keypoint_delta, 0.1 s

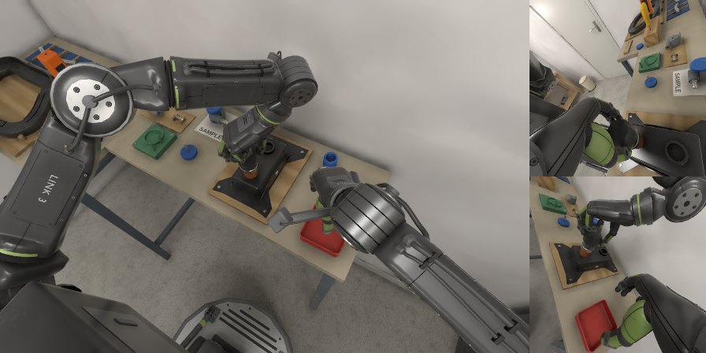R 71 507 230, 0 100 1, -8 0 100, 76, tips 15 1 125, 24 93 126, 6 92 125, -10 40 66, -21 39 59. L -85 517 376, -1 100 1, 99 1 15, 44, tips 16 -16 125, 24 -76 126, 6 -75 125, -10 -42 56, -22 -42 51. Base. Camera 664, -7 85 51, 100 8 0

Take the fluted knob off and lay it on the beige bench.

R500500500500500505501501496t500500500i500500500m500500500r500500500l500500500 L497484503487500494516501502t501477495i498513498m500512497r500500500l500500500
